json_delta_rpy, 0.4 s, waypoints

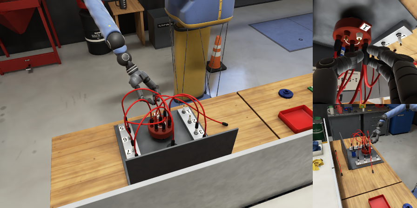R 709 -608 192, 57 38 -73, -54 84 2, 5, tips 0 -13 175, 15 13 176, -15 16 178. Base. Camera 1610 -836 1003, -72 19 -67, 30 95 -4

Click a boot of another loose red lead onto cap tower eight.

{"arm": {"position": {"x": 46.4, "y": -29.6, "z": -18.3}, "rotation": {"roll": 10.3, "pitch": -17.0, "yaw": 3.0}, "grip": 0.00, "thumb": {"thumb_x": 0.0, "thumb_y": 31.6, "thumb_z": -18.7}, "index": {"index_x": 0.0, "index_y": -23.2, "index_z": -10.8}, "middle": {"middle_x": 0.0, "middle_y": -31.9, "middle_z": -16.9}}, "base": {"forward": -0.1, "left": 0.0, "turn_left": 0.0}}
